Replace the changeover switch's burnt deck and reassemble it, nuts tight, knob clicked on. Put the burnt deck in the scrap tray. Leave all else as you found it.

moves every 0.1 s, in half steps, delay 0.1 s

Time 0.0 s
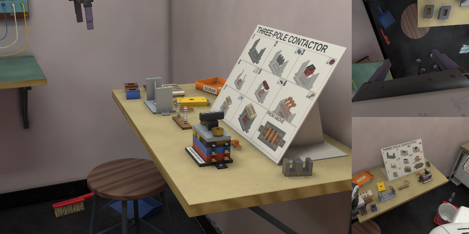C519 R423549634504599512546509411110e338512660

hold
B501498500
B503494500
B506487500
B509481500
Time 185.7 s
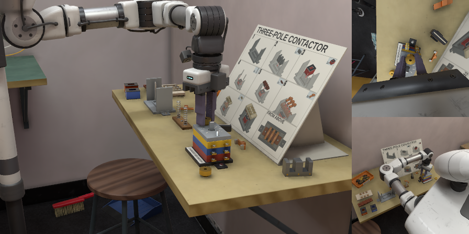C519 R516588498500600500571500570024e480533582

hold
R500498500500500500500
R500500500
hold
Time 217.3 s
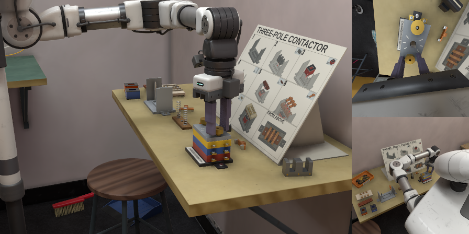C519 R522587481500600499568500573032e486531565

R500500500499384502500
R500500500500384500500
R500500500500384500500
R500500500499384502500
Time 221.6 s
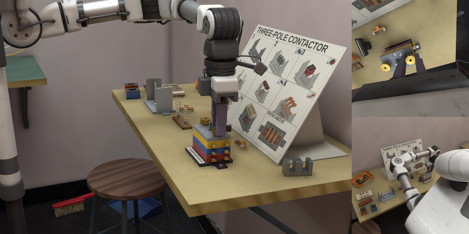C519 R522587481500600499508499400024e485524564

R497500503500616500500
R496500505500616500500
R496500505498616499500
R498500506499616497500
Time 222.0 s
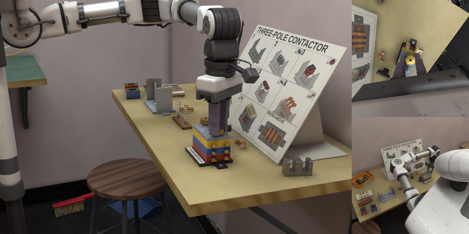C519 R522587481500600499431499428024e485526564

R498500506501616498500
R498500506501616498500
R499500508501616498500
R500498506501616498500
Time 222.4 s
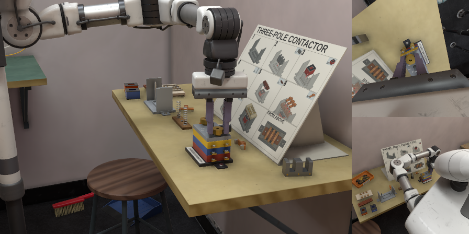C519 R521587480500600498400500503024e486528565

R502498507501616498500
R502498507501616496500
R502498507500616496500
R502498505499616497500
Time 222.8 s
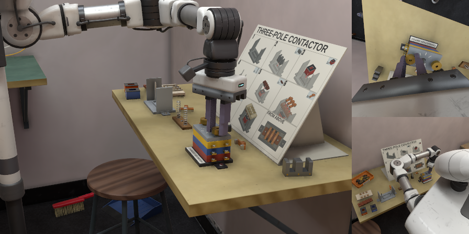C519 R521587481499600499435500576024e486530565

R504498506499616497500
R505498504499616497500e498510506
R505498504499616497500
R503498503497616497500
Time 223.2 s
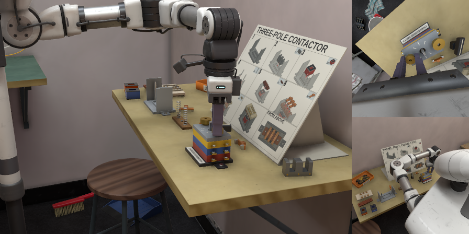C519 R521587481499600500513500599024e486531565

R503498503497608497510
R504498501497570497508
R504498501498528499500
hold
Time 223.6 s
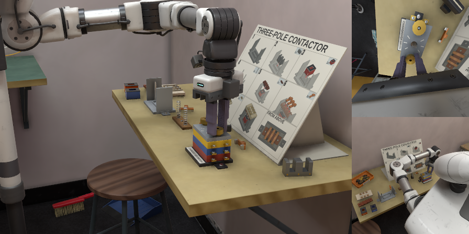C519 R521587481500600500575500567029e486532565

hold
hold
hold
hold
R500500500500452500500
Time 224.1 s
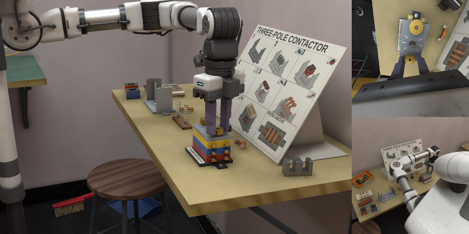C519 R522587481500600499576501565032e486532565

R500500500500406500500
R500500500500386500500
R500500500500384500500
R500500500499384502500
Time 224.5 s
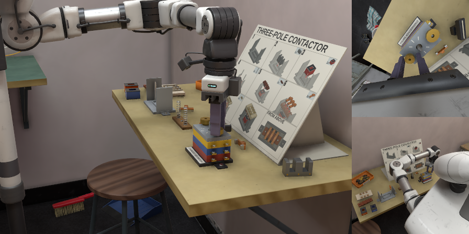C519 R522587481501600499523501597032e486531565

R500500500499384502500
R500500500499384502500
R500500500500384500500
R500500500500384500500
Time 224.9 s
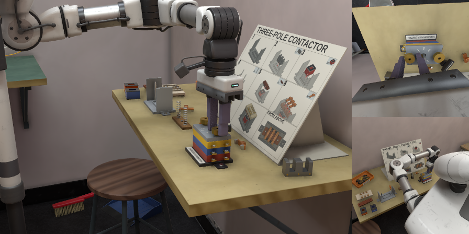C519 R522587481500600499443501582032e485529565

R500502500499384502500e500498500
R500502500499384502500
R500500500499382502500
R500500500500382500500
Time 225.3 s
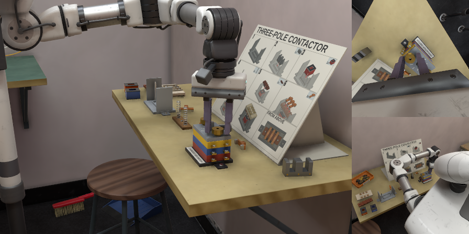C519 R522587481500600499401500513032e485528565

R500500500500384500500
R500500500499384502500
R500500500499384502500
R500500500501384503500
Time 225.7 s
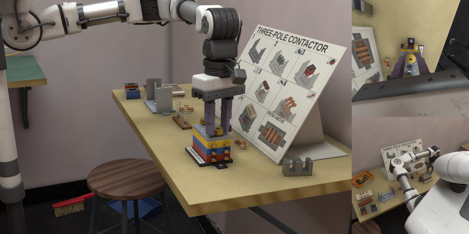C519 R522587481500600499424499435032e485525565

R498500499502384501500
R500500500500384500500
R500500500500384500500
R500500500499384502500e498492499
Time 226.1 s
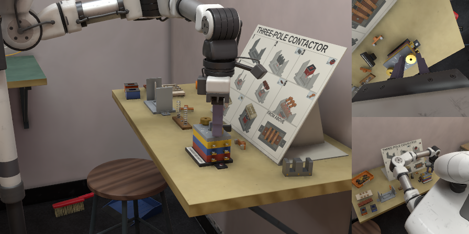C519 R522587481500600499498499400032e484522564

R500500500499384502500
R500500500500384500500
R500500500502384501500
R498500499501384503500
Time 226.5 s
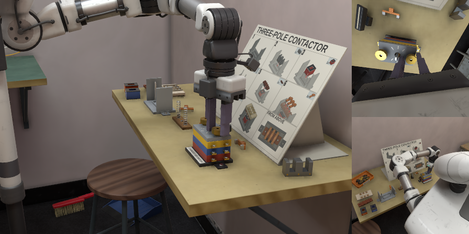C519 R522587481500600499572499431032e484519564

R500500500500390500500
R500500500500430500500
R500500500500472500500
hold
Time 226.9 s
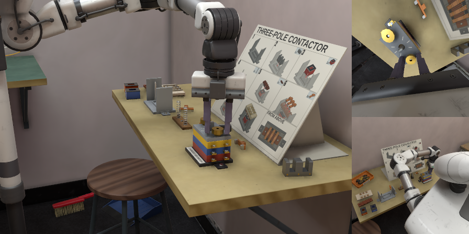C519 R521587481500600499599500486032e483516563

R500500500500500500483
hold
hold
hold
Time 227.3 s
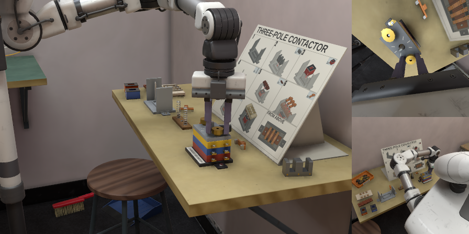C519 R521587481500600499599500487028e483516563

hold
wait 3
R500500500500548500500
R500500500500594500500
R500500500500614500500
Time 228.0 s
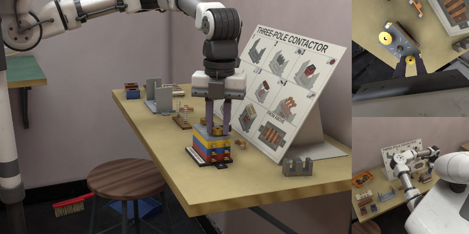C519 R522587481500600499594499466024e483516563

R497500501500616500500
R497500501498616499500
R497500501498616499500
R497500501500616500500
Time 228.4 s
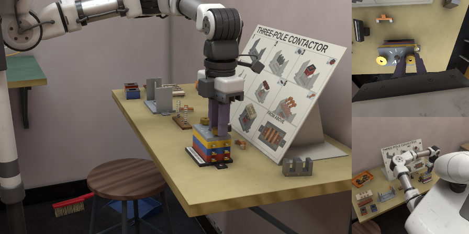C519 R522588481500600499538499408024e484520564

R497500503500618500500
R497500503500618500500
R497500503500616500500
R497500503500616500500
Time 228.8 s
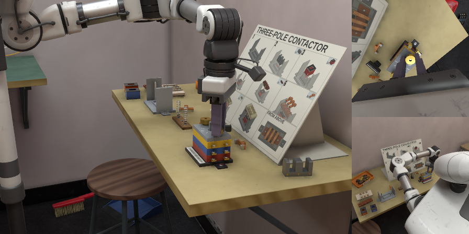C519 R522588481500600499457499410024e485523564

R498500506501616498500
R498500506501616498500
R498500506501616498500
R498500506503616499500
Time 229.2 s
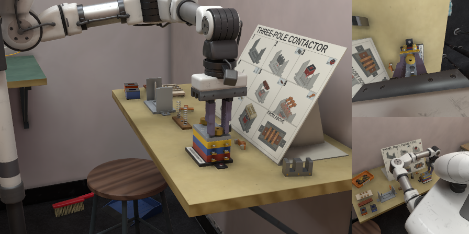C519 R522588481500600498404500472024e485526565

R500500506503616499500
R500500506501616498500
R500498506501616498500
R500498504501616498500
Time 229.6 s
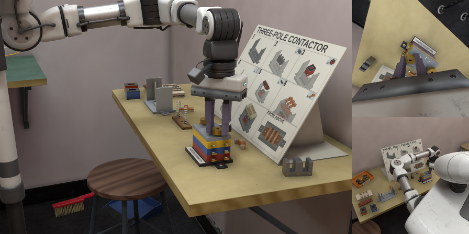C519 R521588481500600499415500552024e485528565

R502498505499616497500
R502498505499616497500
R502498505499616497500
R502498505499616497500
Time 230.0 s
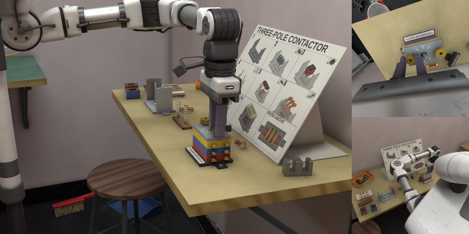C519 R521588481499600499482500598024e486530565

R503498503499616497500
R503498503499616497500
R503498503499608497510
R501498503499570497508
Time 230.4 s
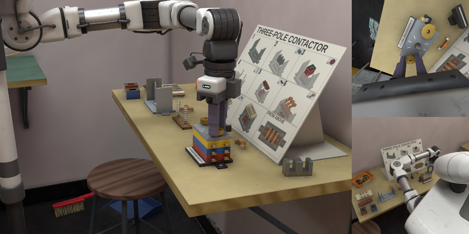C519 R521588481500600499561501580024e486531565

hold
hold
R502500501500500500500
hold
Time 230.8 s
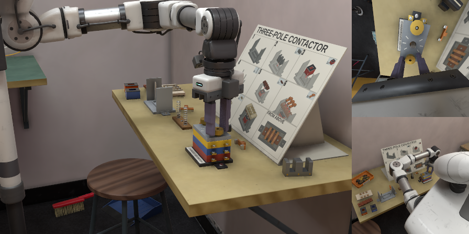C519 R521587481500600499576500565032e486532565

hold
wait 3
R500500500500456500500
R500500500500412500500
R500500500500392500500e500500500
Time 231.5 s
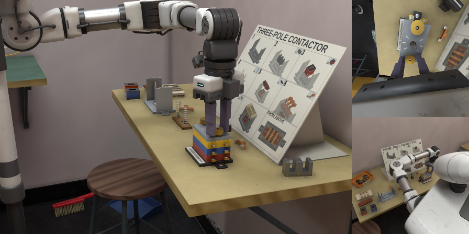C519 R522588481500600499569500573032e486532565

R500500500499392502500
R500502500499392502500
R500500500499390502500
R500500500500390500500
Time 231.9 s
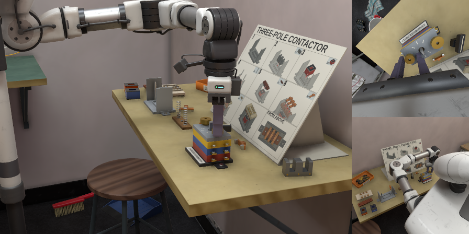C519 R522588481500600499498501600032e486531565

R500500500500398500500
R500500500500434500500
hold
hold
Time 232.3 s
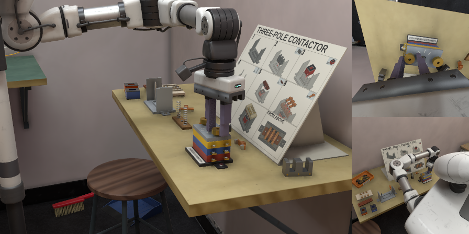C519 R521588481501600499436501577032e485529565

R500500500500500500482
hold
hold
hold
hold
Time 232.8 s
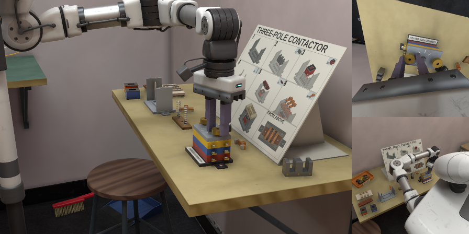C519 R522588481501600499435501576024e485529565

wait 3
R499500502500506500500
R499500502500516500500
R499500502500540500500
R499500502500562500500
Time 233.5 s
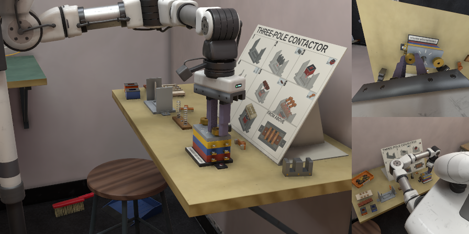C519 R522588481501600499438501579024e485529565

R499500502500566500500
R499500504500558500500
R499500504500550500500
R499500504500544500500
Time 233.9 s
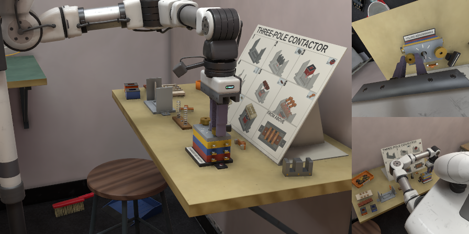C519 R522588481500600499476501597024e485530565

R499500504500540500500
R499500504500540500500
R499500504501542498500
R499500504501540498500
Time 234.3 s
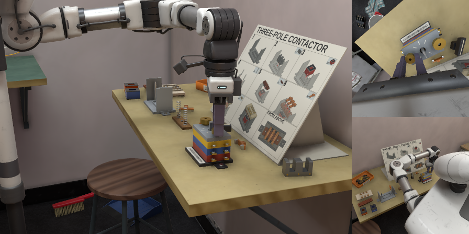C519 R522588481500600499504501600024e486531565

R499500504501532498500
R499500504502522501500
R500500500500494500500
hold
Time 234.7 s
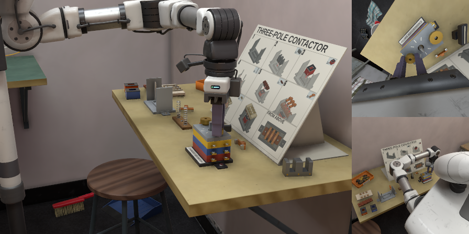C519 R522588481500600498524501597024e486531565

hold
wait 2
R499500502500498500510
R500500500500500500509
hold
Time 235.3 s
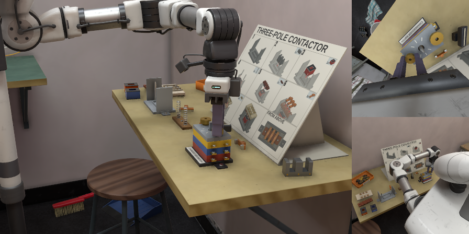C519 R522588481500600498520501598024e486531565

hold
hold
hold
R500494500
R500480500
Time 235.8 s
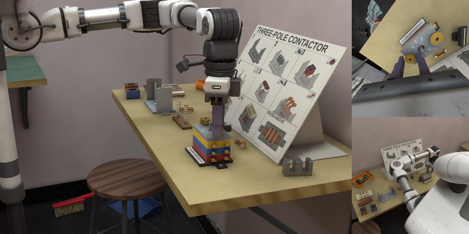C519 R522588481500600498520501598033e486531565

R504468506500496500505
R517464523500488500500
R534470547500478500514
R553482569502464501500
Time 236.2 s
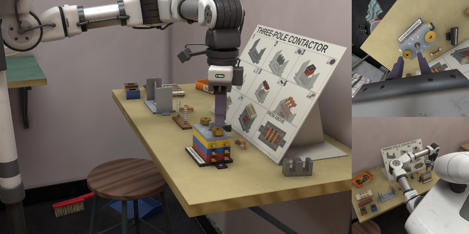C519 R524581484500600498514501599044e485528566

R562500581501454503508
R562520581502452501500
R551540568500460500500
R531560542500472500500
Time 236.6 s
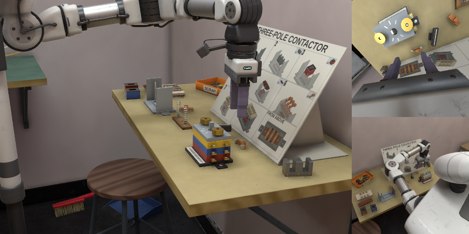C519 R536583500500600499483501599055e483528573

R514570520500484500500
R505562504
R502546501501500498503
R501530498
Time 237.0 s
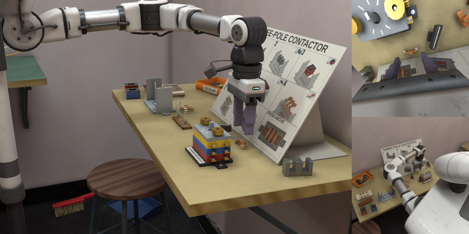C519 R539596504500600499473501596055e483534576

R500520500500500500500
hold
hold
hold
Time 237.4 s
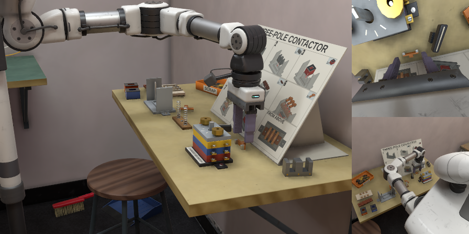C519 R539599504500600499473501596058e483536576

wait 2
R498508499
R496518500
R495522502
R497520501
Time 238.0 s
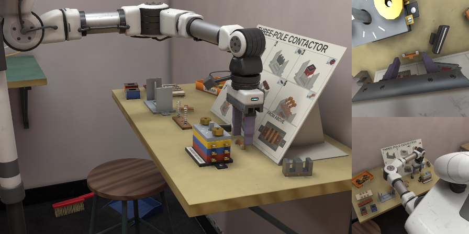C519 R539601504500600499473501596058e483537576

R500516500
R500514500
hold
hold
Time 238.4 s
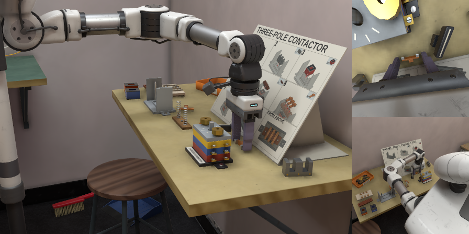C519 R538605504500600499473501596058e483539576

hold
R500500500500500500479
hold
hold
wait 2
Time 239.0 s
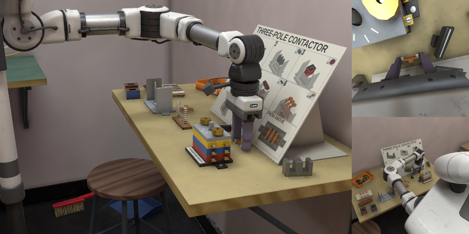C519 R538605504500600499473501596044e483539576

hold
hold
R500500500500500500490
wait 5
R500486500
R499472497
R498456489
R495448473
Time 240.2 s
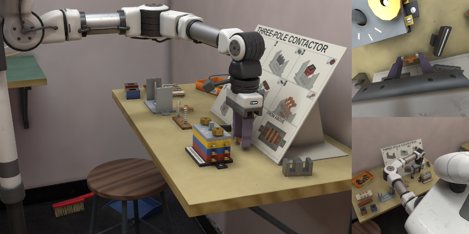C519 R539602504500600499473501596043e483538576

R498452448
R507464426
R513480409
R516490401501500498500
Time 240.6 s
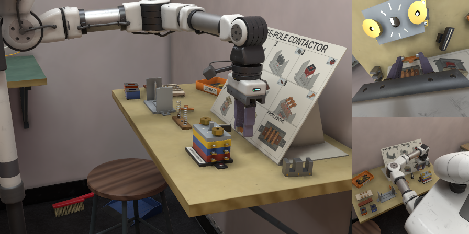C519 R538593494500600499473501596043e485533568

R514496405502500494500
R511498414505500487500
R505500429507500477500
R498500442508500467500
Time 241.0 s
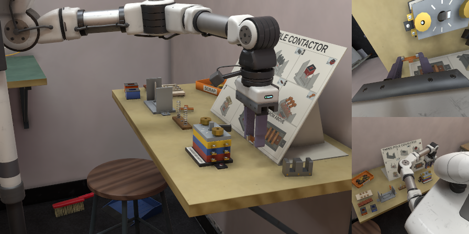C519 R541591475503600501473500596043e488532549

R490498452510500463500
R486498458511498464500
R481500465511498464500
R477500470512500462500
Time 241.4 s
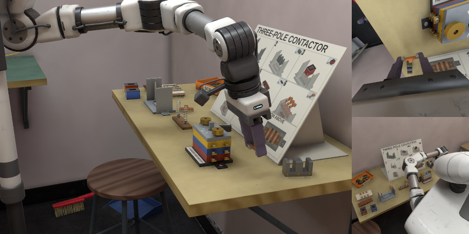C519 R540591464528596508473500596043e487528542

R475498476510500461500
R474496479510500463500e495486473
R470498482511498464500e495492468
R469498486511498464500
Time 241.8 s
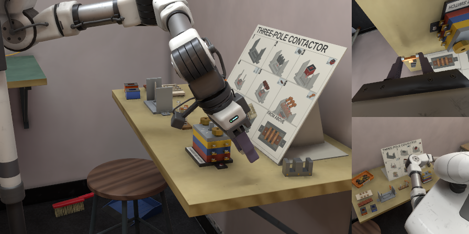C519 R535591458553584515472500596043e486523537

R468496488511500464500
R466496489511500464500
R464496489512498462500
R464494489512498462500
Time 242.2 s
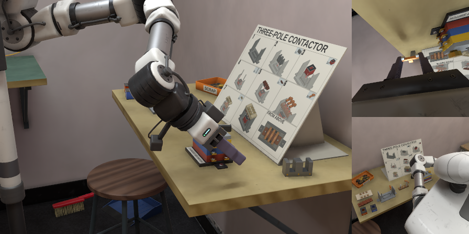C519 R528590456572565522472500596043e485522529

R464494489512500462500
R461496490511500464500
R458504486511500464500
R458512486511498464500e471512423
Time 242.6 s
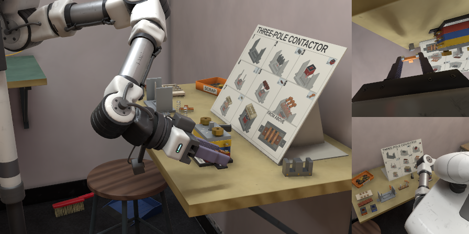C519 R520589453587541526471500596043e482522517

R466526489510498463500e467518422
R473536492508500467500e473540434
R484540496507500481500
R493532497502500494500
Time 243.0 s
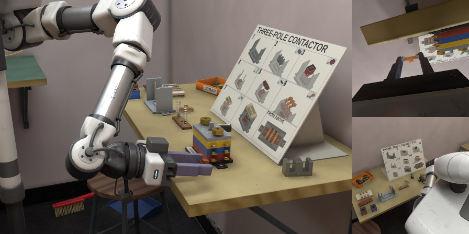C519 R513594451594516529471501596043e476527502

R498516499
hold
hold
hold
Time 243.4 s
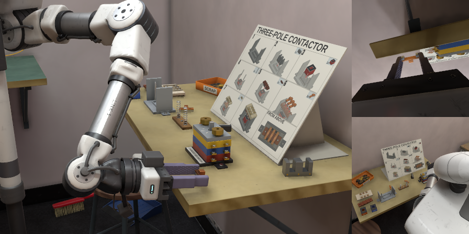C519 R512598451595513529471500596043e475531500

R500508500
R500514500
R500516500
R502512501
hold
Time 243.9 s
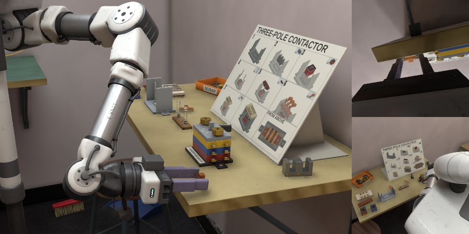C519 R512600451595513529471500596043e475533499

hold
hold
R500502500
R500504500
R500506500
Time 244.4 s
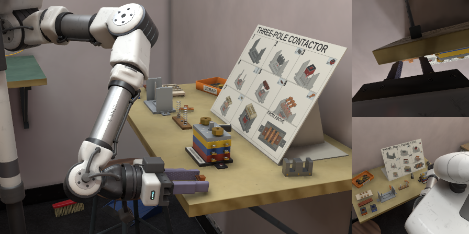C519 R512601451595513529471500596043e475534499

R498506499
R498506499
R500504500
R501504498
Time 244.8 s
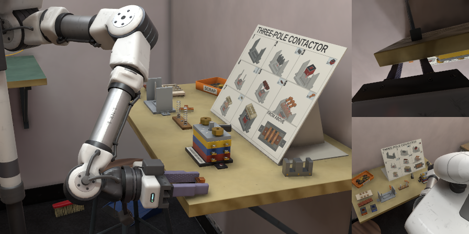C519 R512602451595513529471500596043e475535499

R500506500
R500500500
hold
hold
